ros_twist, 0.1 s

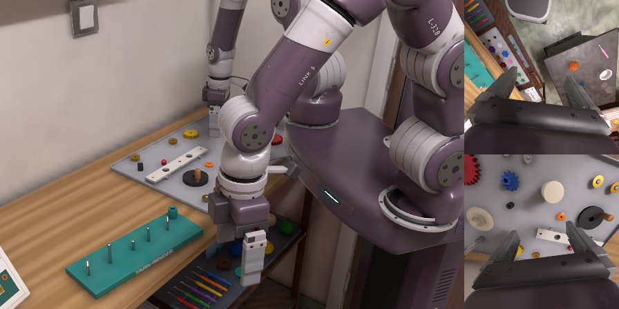R 165 -515 108, 0 1 -100, 51 86 1, 94. L 378 168 233, 0 0 -100, 0 100 0, 94. Base. Camera 623 717 743, -33 -81 -48, -93 36 5

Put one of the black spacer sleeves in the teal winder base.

right_twist: {linear: {x: -0.187, y: -0.096, z: -0.138}, angular: {x: 0.00, y: -0.08, z: -0.63}}
right_gripper: {position: 0.094}
left_twist: {linear: {x: 0.000, y: 0.000, z: 0.000}, angular: {x: 0.00, y: 0.00, z: 0.00}}
left_gripper: {position: 0.094}
cmd_vel: {linear: {x: 0.000, y: 0.000}, angular: {z: 0.00}}
